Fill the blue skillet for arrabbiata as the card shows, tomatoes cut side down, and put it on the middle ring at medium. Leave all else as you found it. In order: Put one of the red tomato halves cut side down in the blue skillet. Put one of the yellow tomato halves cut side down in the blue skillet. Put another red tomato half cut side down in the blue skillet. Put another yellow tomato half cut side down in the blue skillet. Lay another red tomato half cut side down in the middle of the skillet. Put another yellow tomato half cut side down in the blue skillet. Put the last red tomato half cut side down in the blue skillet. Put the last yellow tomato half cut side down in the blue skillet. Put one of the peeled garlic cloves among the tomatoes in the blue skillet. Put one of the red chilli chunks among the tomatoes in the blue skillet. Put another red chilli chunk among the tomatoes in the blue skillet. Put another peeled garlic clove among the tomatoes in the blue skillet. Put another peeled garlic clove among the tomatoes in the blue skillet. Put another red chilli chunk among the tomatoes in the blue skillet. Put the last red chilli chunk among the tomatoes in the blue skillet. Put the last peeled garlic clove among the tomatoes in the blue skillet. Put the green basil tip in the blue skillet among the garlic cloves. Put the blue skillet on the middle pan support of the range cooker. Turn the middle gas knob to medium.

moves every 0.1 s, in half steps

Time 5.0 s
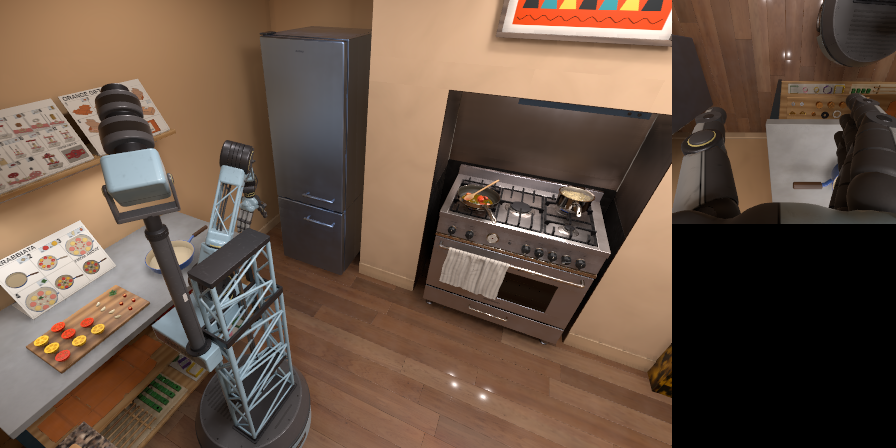C535 R381779652500600500450500413152t500408676i530590678m500590678r470590678e401640562

hold
Ri500503499r500503499
Ri500513494r500513494
Ri500520490r500520490
Ri500528483r500528483
Ri500522485r500522485
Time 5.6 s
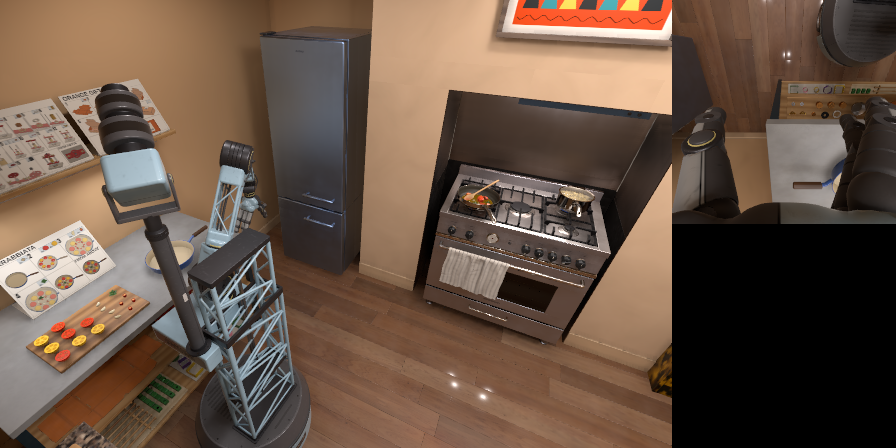C535 R381779652500600500450500413152t500407676i530615665m500590678r470615665e401640562

Ri500512491r500512491
Ri500506495r500506495
Ri500503497r500503497
hold
Ri500503498r500503498
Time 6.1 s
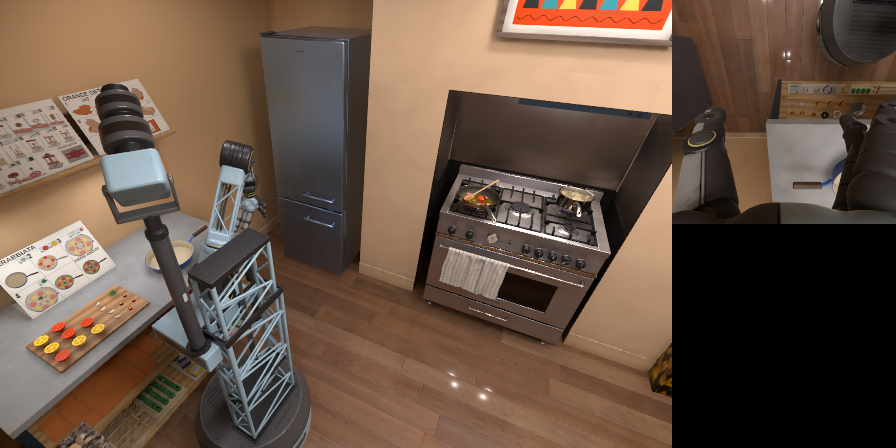C535 R381779652500600500450500413152t500407676i530622660m500590678r470622660e401640562

R498500500i500504496r500504496
R496500500i500503497r500503497
R494500499500502500500i500501499r500501499
R494498499
R490498501500502500500
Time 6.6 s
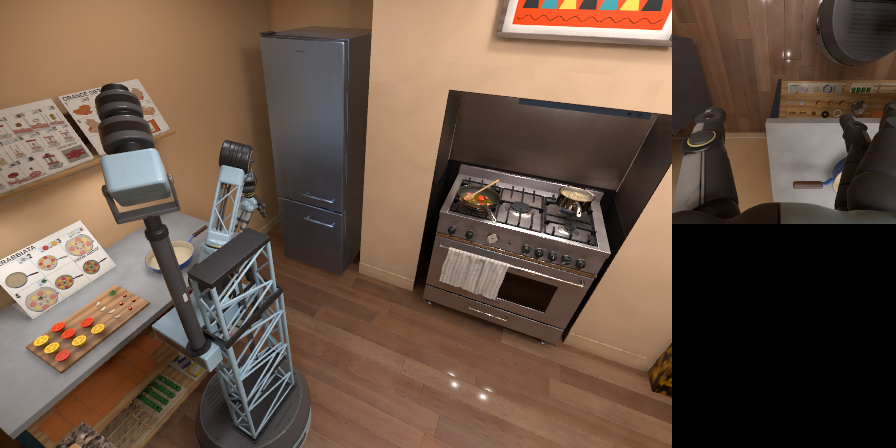C535 R380779652500600500449500414152t500407676i530625657m500590678r470625657e401640562

R488498501500504500500
R486500500
R486498500498504500500
R482498500498506500500
R480498500500506500500
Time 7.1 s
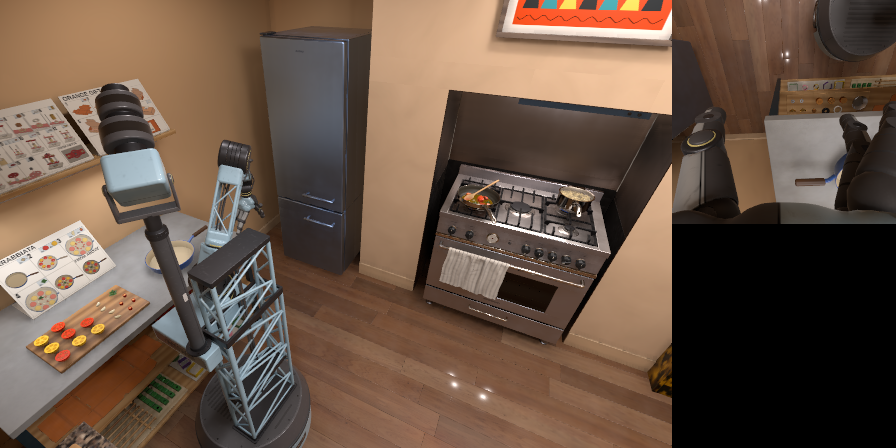C535 R375779652500600499445499416152t500407676i530625657m500590678r470625657e399640563

R476498499500506500500
R476496499500508500500
R474498501498508500500
R470498498498508500500
R468498498498508500500e477498503
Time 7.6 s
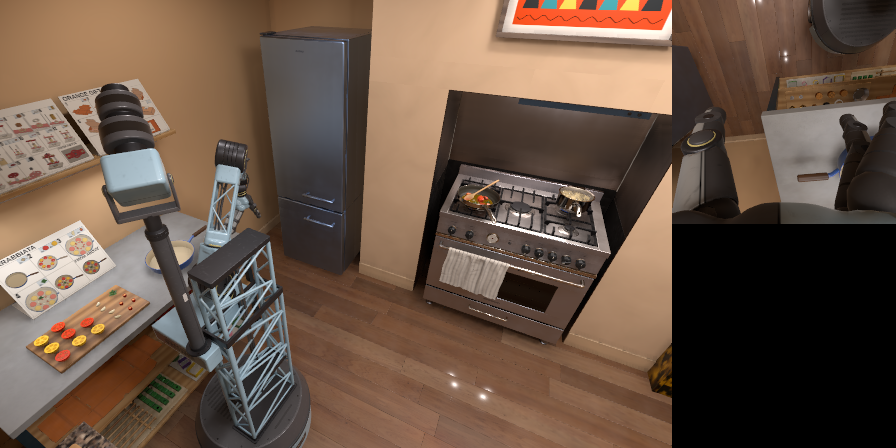C535 R368779652500600498440499420152t500407676i530625657m500590678r470625657e396640564

R468496498500508500500e475496503
R466496498500510500500e477496503
R464496498498510500500e479498504
R460496497498510500500e479500504
R458496497498512500500e477498503
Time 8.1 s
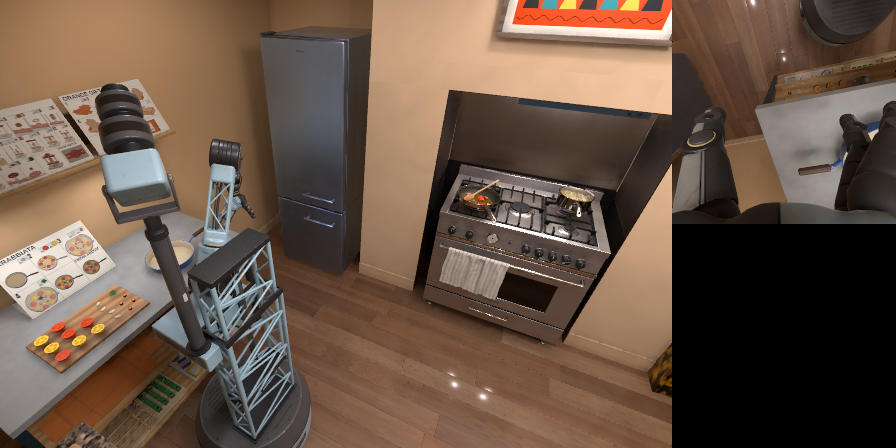C535 R359778651500600497433498426152t500407676i530625657m500590678r470625657e390640565

R459496493498512500500e475498503
R457496493498512500500e476498501
R455496493500512500500e476498501
R453494492500514500500e474496501
R453494492498514500500e474498501
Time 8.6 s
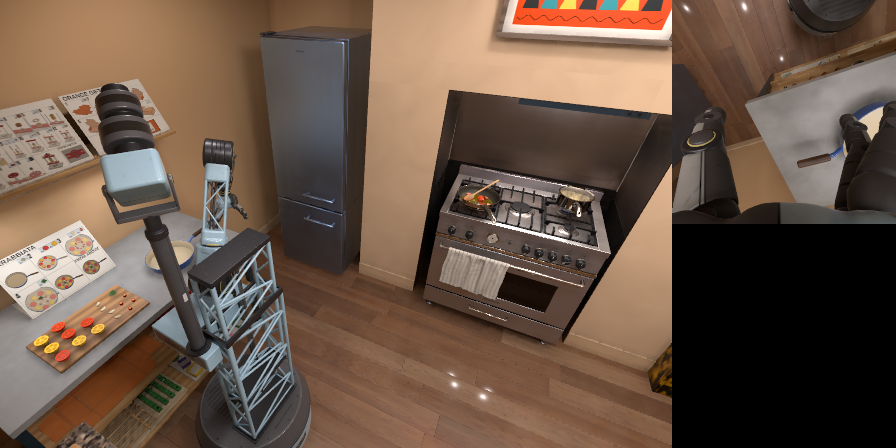C535 R347776649500600496424498435152t500407676i530625657m500590678r470625657e383639565

R449494490498514500500e472498501
R447494490498514500500e472498499
R447492488498514500500e470496498
R447492488498514500500e470498496
R445492485498516500500e470496496
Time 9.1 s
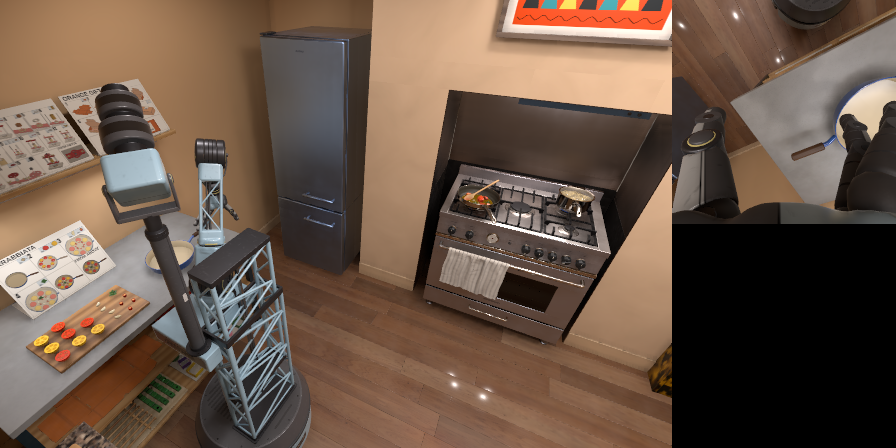C535 R333775646500600495416497446152t500407676i530625657m500590678r470625657e375638565

R444492483498516500500e470498496
R442492481498516500500e468496494
R440492481498516500500e468498494
R440492479498516500500e469496492
R440492477498518500500e467498492
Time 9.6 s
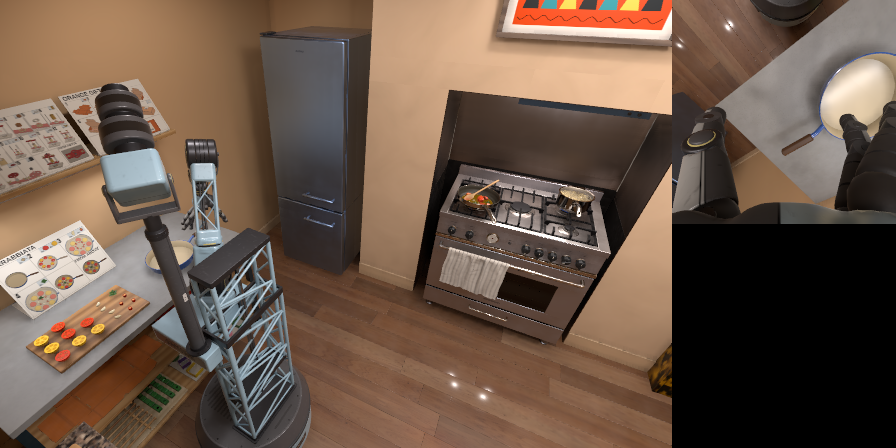C535 R318773641499600493409496459152t500407676i530625657m500590678r470625657e367638564

R441492475498518498500
R439490472498518498500
R437490470498516500500
R437490470498518500500e467496486
R439490469498518500500e464496484
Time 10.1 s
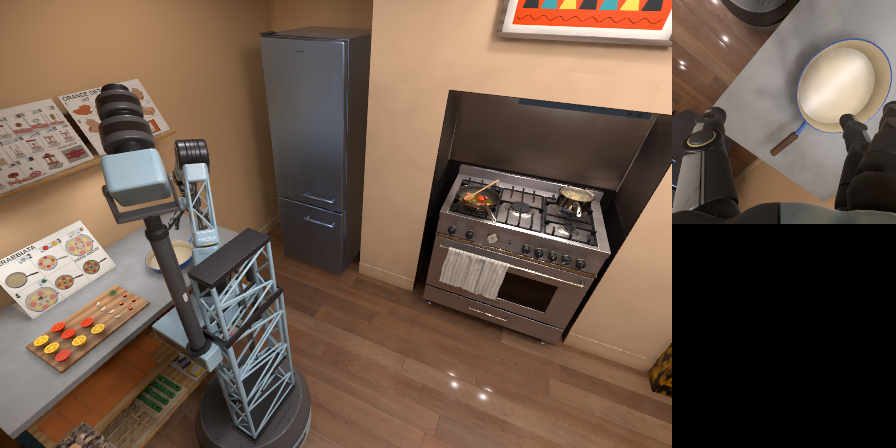C535 R302770634499600491403497475152t500407676i530625657m500590678r470625657e358637561

R438488466498518500500e466496482
R440488465498518500500e470496482
R438488462498518498500e470496482
R438488460498518498500e470496482
R439488458498520500500e470496480
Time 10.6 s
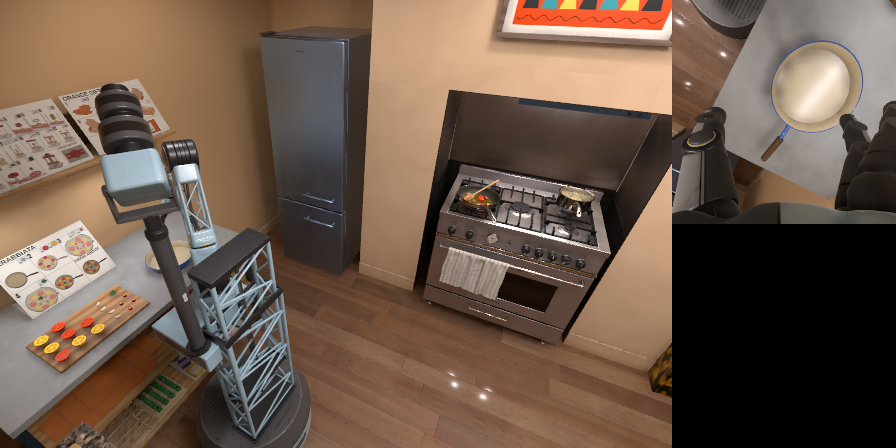C535 R285767624499599490400499492152t500407676i530625657m500590678r470625657e349636556

R441488457498520500500e472496479
R441488455498518498500e472498479
R439488452498518498500e472498479
R441488451498518500500e472498479
R443488451498516500500e474498479
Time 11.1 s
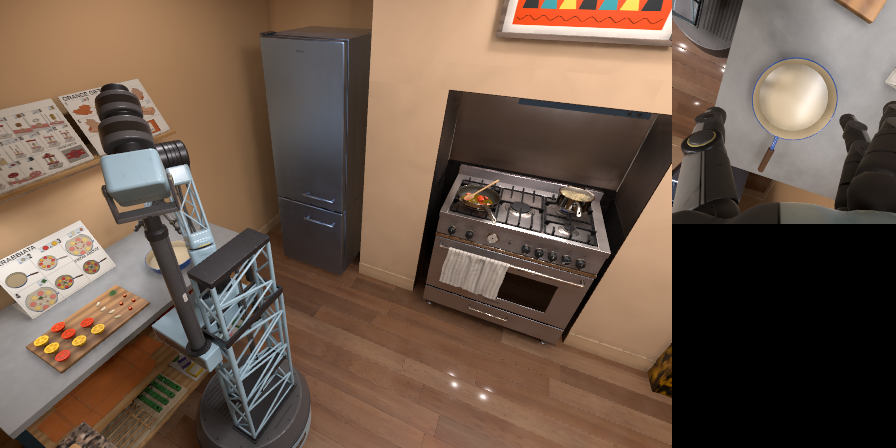C535 R271764613499599489400500508152t500407676i530625657m500590678r470625657e342635551

R442490449498514498500e474498479
R442490447498514498500e472498479
R442492445498514498500e475498477
R444494445500512498500e475500477
R444496443500510498500e475500477
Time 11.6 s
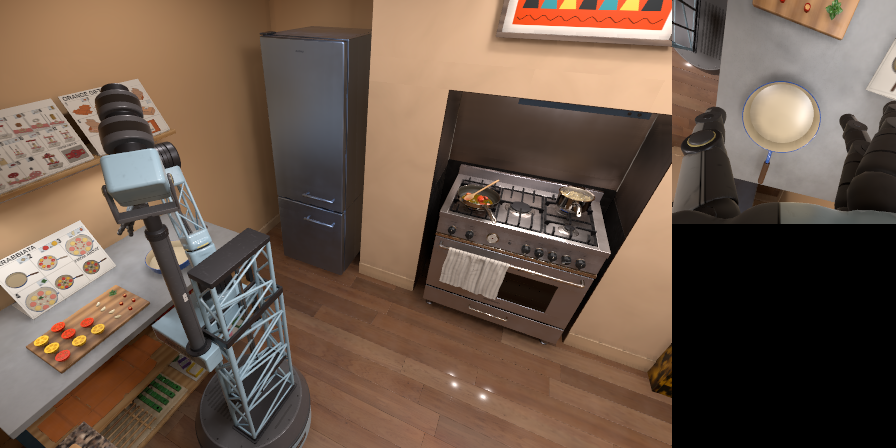C535 R255762597500599488402502522152t500407676i530625657m500590678r470625657e335635545

R445496441500508498500e475500477
R447498439500506498500e477502477
R449500439502506498500e477502477
R449500439502506500500e477502475
R449498437502506500500e475500475
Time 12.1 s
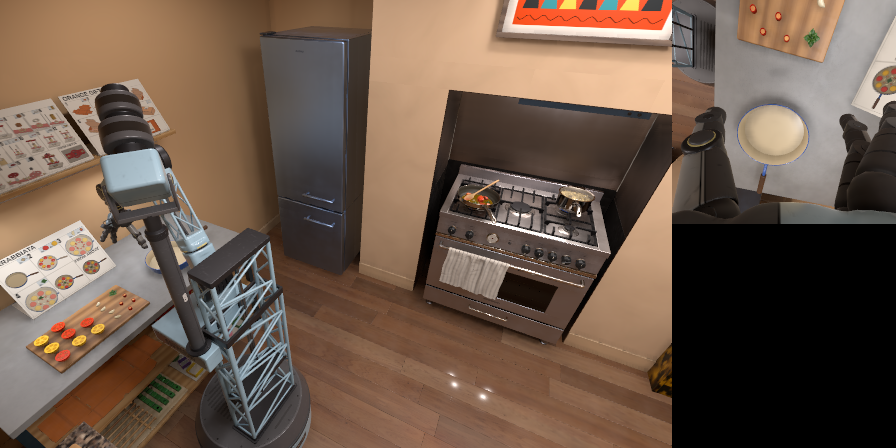C535 R241762581501599489404504528152t500407676i530625657m500590678r470625657e328635539

R451500436502504498500e475502475
R453500436502504498500e477502475
R458502434502504498500e479504475
R460502435502504500500e479502473
R462502435502504500500
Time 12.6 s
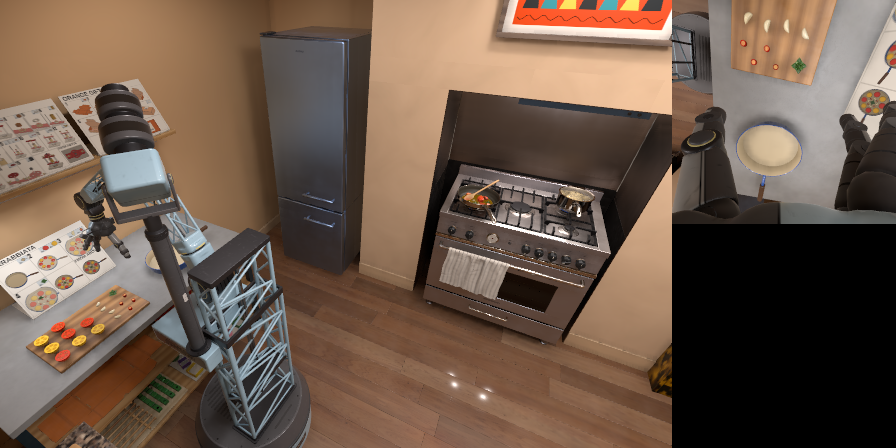C535 R229762564502600492405504532152t500407676i530625657m500590678r470625657e322636532

R462500433502504500500
R464500433502504500500
R468500434502504500500
R470500434e482502470
R472500434502502500500
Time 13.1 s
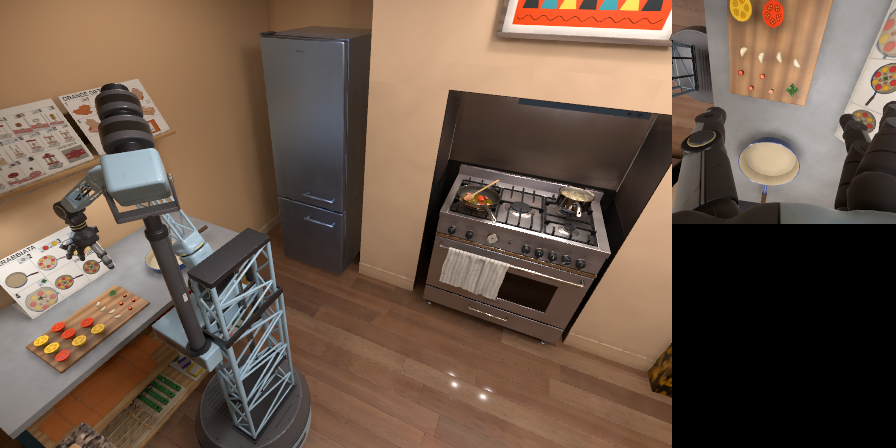C535 R221762548502600493406504535152t500407676i530625657m500590678r470625657e317637525

R474500434502504500500
R476502435502504500500
R477500437502504500500
R479500437e488504468
R483500440502502500500
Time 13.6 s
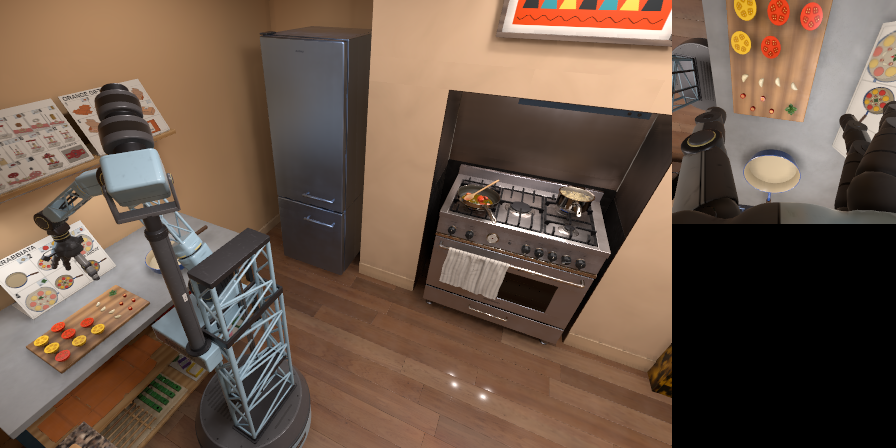C535 R214762530502600495408504538152t500407676i530625657m500590678r470625657e313637518

R485500440502502500500
R485500442502504500500
R487500442502504500500
R487500444
R488500446502502500500
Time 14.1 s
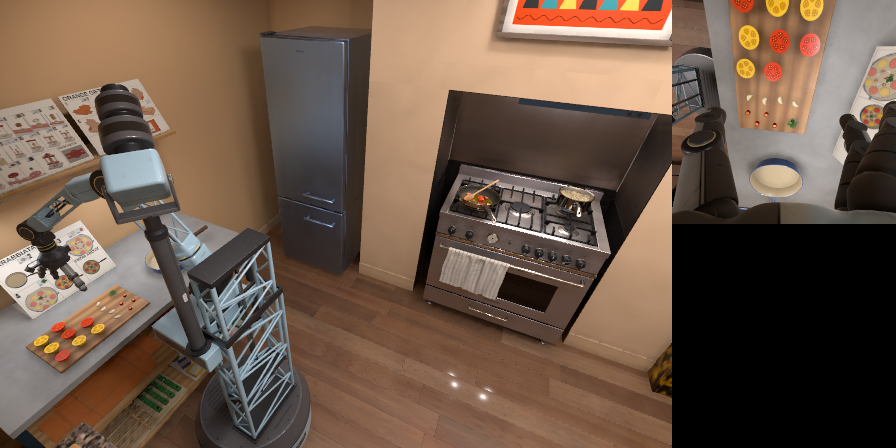C535 R211762514502600497409503541152t500407676i530625657m500590678r470625657e311638511

R492502449502504500500e495500471
R494502449e497500471
R494500451500502502500e497500475
R493500455500502502500
R495500457
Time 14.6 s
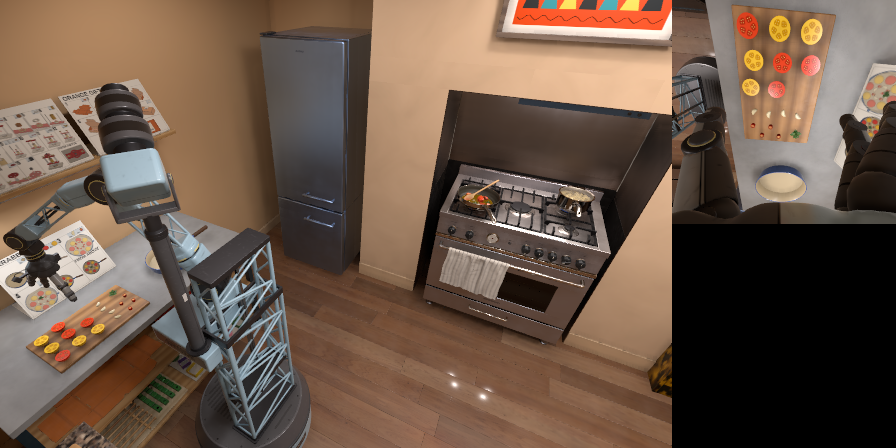C535 R209763503501600498410502543152t500407676i530625657m500590678r470625657e310638505

R497500459502502500500
R497500461
R498500464
R498498466500502502500
R498498469
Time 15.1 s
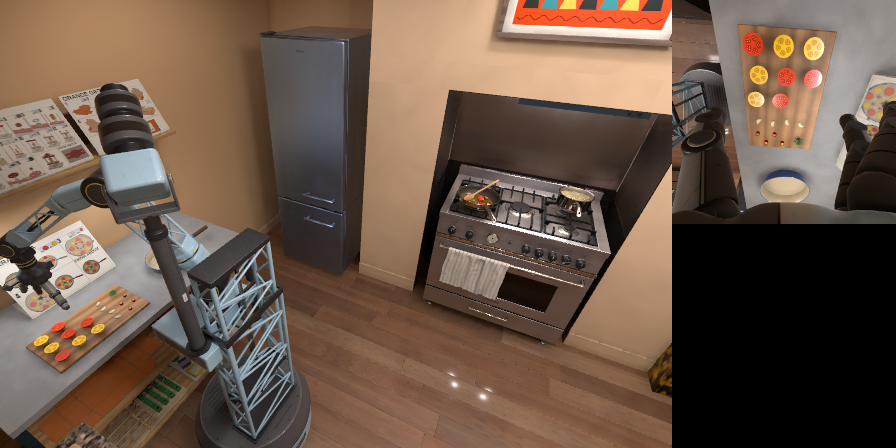C535 R208763492501600499411501545152t500407676i530625657m500590678r470625657e309639501

R499498472
R499500474502502500500
R499500478
R500500480
R500500482
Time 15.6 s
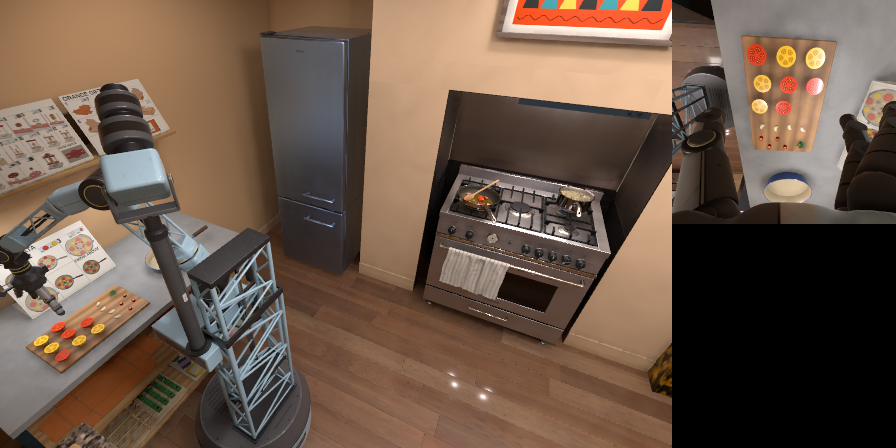C535 R208763485500600500411500546152t500407676i530625657m500590678r470625657e309639498

R500500486e502500486
R499500488
R501500490
R501500494500502500500
hold
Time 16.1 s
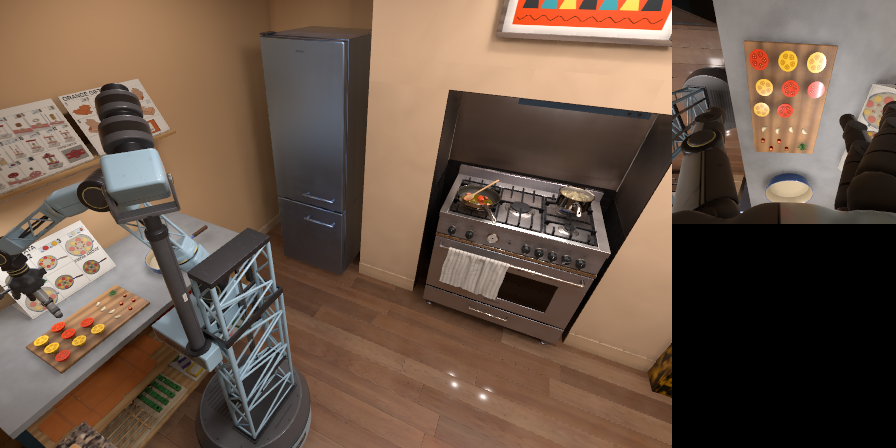C535 R208763483500600500411500546152t500407676i530625657m500590678r470625657e309639496

hold
hold
R503500504506504499500t500501500m500499500
R505508511513510493500t500505500m500495500
R508530521524522487500t500508500m500492500
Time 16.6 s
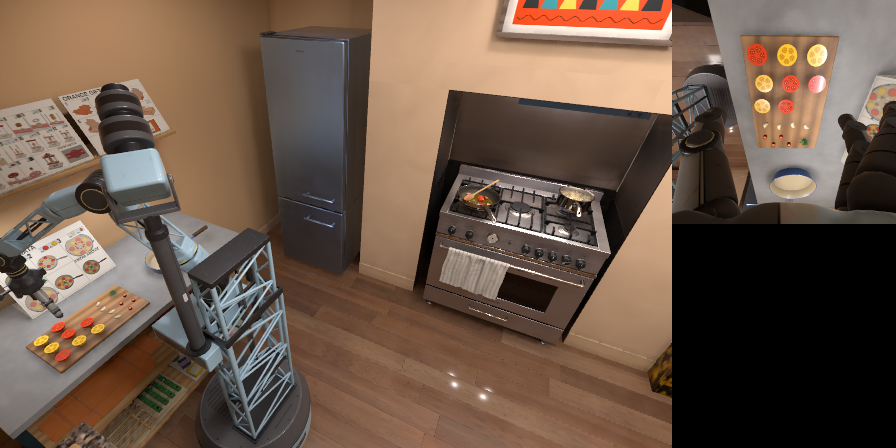C535 R209764484503600506414500551152t500411676i530625657m500587679r470625657e308640494

R508556531533530480500t500510500m500490500
R510576535537534474500t500510499m500490499
R512586538538534472500t500509499m500490499e410576459
R510588537536534472500t500507500m500490500e404586480
R508588537532532472500t500506500m500490500e402592492
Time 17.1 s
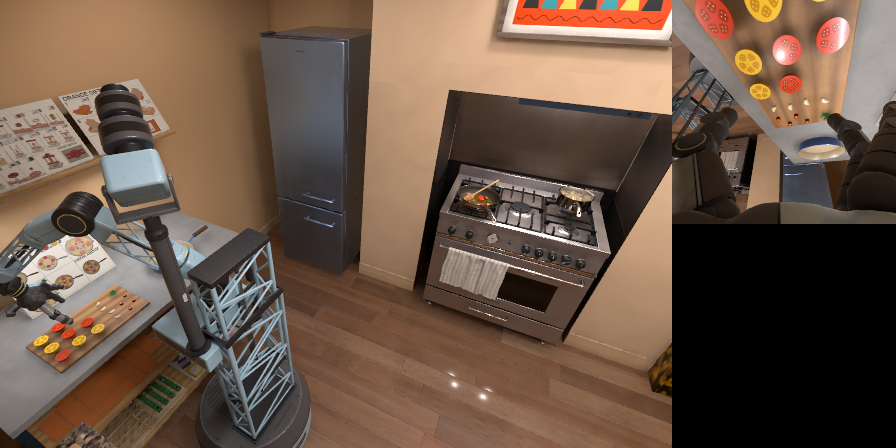C535 R212784494532590531434498575123t500424676i530625657m500571678r470625657e289656485

R508586535528530471500t500507500m500489500e407598489
R508584531523528473500t500507500m500489500
R507572527519522476500t500508500m500489500
R506550519512514483500t500508499m500489500
R503528508507508491500t500508500m500488500
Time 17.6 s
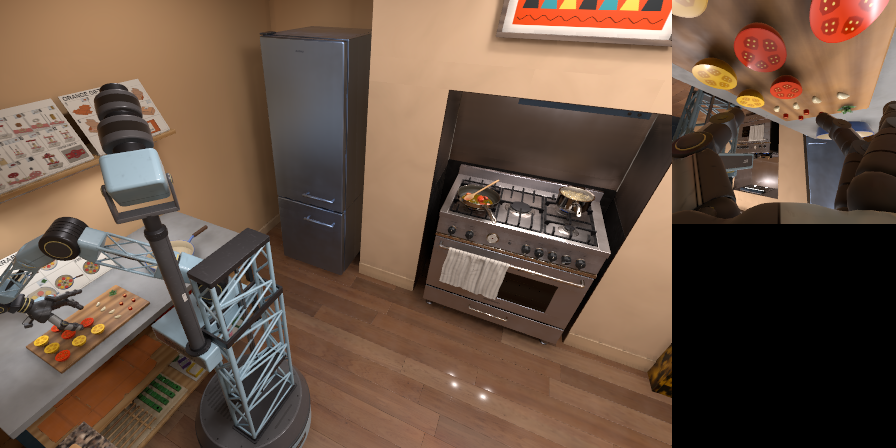C535 R214801501555576536449497586099t500433676i530625657m500556678r470625657e269679483

Rt500509500m500488500
R502502502500500500500t500509500m500489500
Rt500510500m500495500
Rt500509500m500496500
Rt500509500
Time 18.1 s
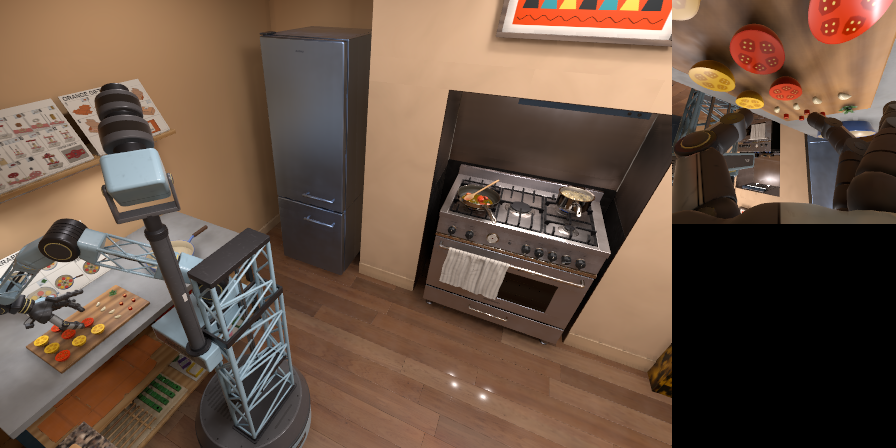C535 R214802501556574536450496586073t500446676i530625657m500542678r470625657e268681482

Rt500510500
Rt500500499
Rt500505499i500498502m500489498r500498502
Rt500501500i500501500m500499500r500501500
Rt500505500
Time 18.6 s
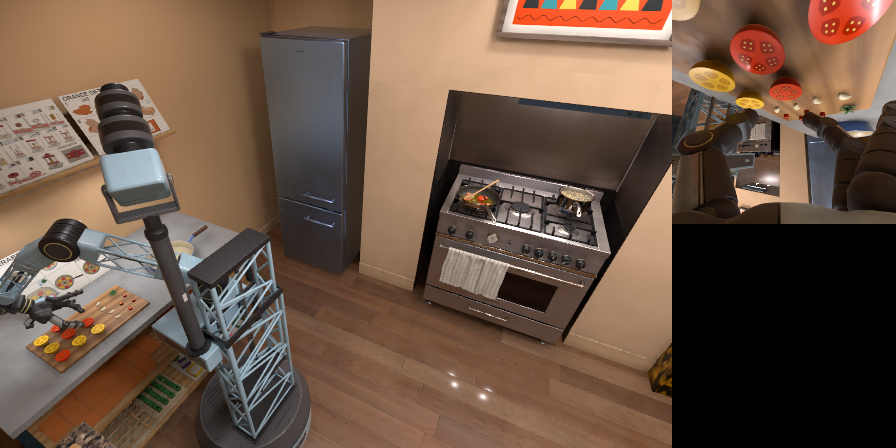C535 R214802501556575536450496586061t500453676i530625657m500537677r470625657e268681482

R500504502t500504500m500505501
R502514504t500504500
R503530506m500501500
R503544506
R502550504
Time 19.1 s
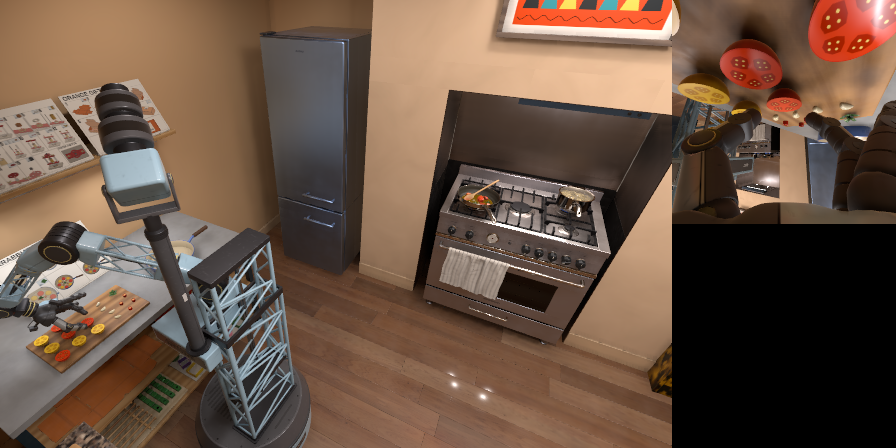C535 R215809503556574536450497586060t500457676i530624657m500540678r470624657e266684482

R502538502
R502522500
hold
R500502500
Rm500499500
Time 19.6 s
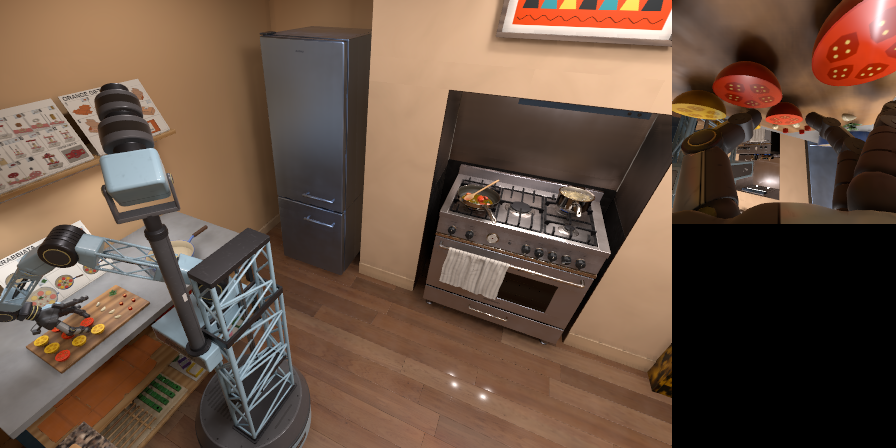C535 R215814503556574536450496586060t500457676i530624657m500541678r470624657e264687482

Rt500504500m500496500
Rt500507500m500492500
Rt500510500m500490500
Rt500512500m500489500
Rt500502499i500499500m500497499r500499500
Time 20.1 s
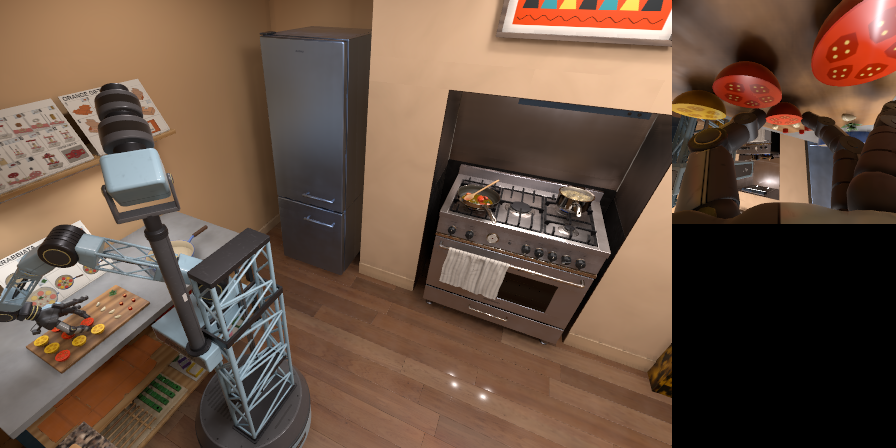C535 R215814503556575536450496586046t500464676i530624657m500534679r470624657e264687482

Rt500500499i500497503m500496498r500497503
Ri500496504m500496498r500496504
Rt500503500i500497502m500494499r500497502
Rt500505500i500497502r500497502
hold
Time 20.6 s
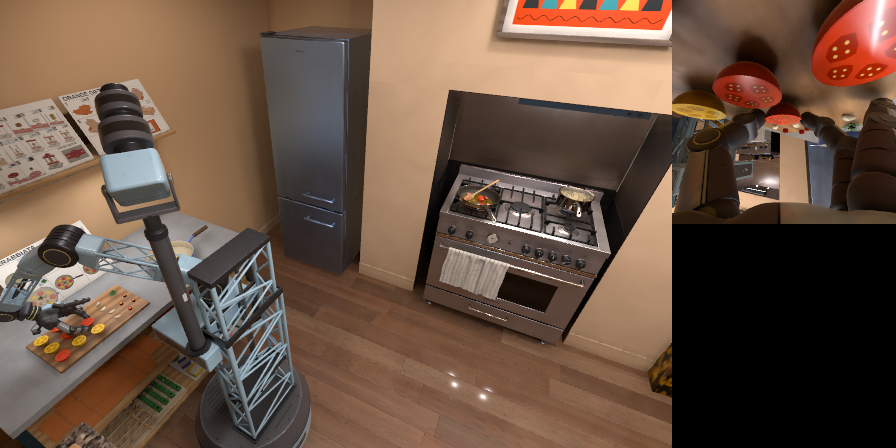C535 R215814503556575536450496586046t500463676i530615665m500532678r470615665e264687482

hold
R500494500497496506500
R498486502492490515500
R496478503483480526500e550422500
R493476505473470537500t500503499i500504497r500504497e572402489
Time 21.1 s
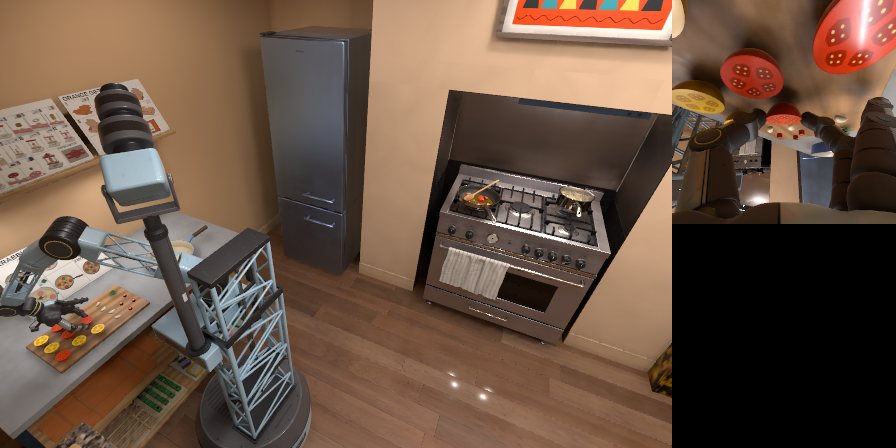C535 R214811503542584534442497581045t500464676i530612667m500533678r470612667e269679482

R491478507467466542500e582394502
R491484509462464546500
R490490515461464542500e568414569
R490492513461466536500e554434569
R491494509464470532500e542452570
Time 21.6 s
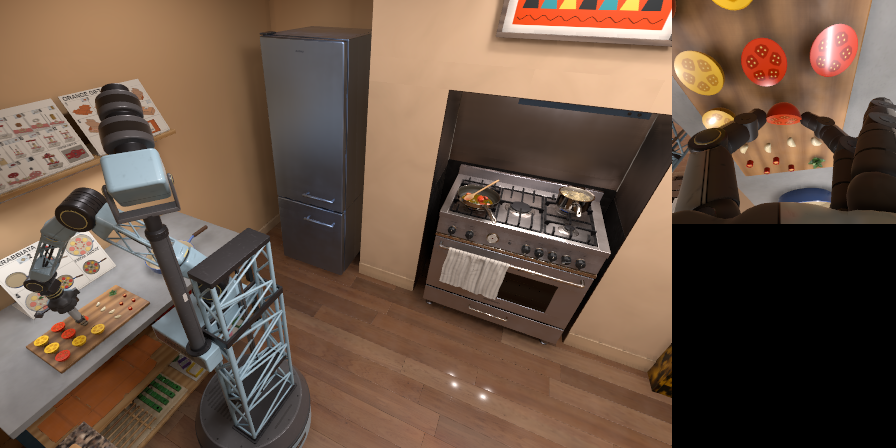C535 R210808505505599513422496562045t500464676i530614666m500533678r470614666e287656492

R491496509467474526500e529468574
R493496511469478520500e519482579
R491498509472480517500e512490584
R491500507472480517500e509498590
R491502507472480515500e505504595
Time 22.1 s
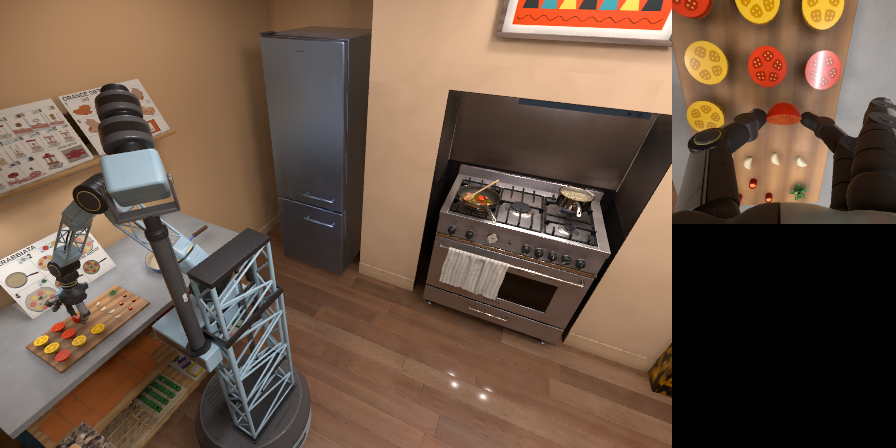C535 R207808507485598484410493544045t500464676i530614666m500533678r470614666e292651511

R493502507472480513500e502512597
R491502507470480513500e500518597
R491502509470480513500e499524595
R487500510464476512500e492536600
R485504510456472511500e482552603
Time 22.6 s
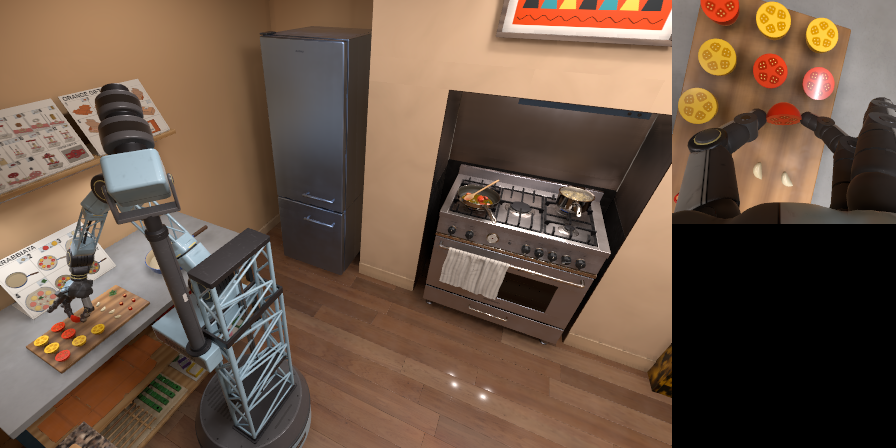C535 R205808508481588456404492527045t500464676i530614666m500533678r470614666e292656534

R482506512452470510500e470568595
R480506512450468510500e463582592
R480508512450468510500e460596594
R485512520459476507500
R493514527473486503500
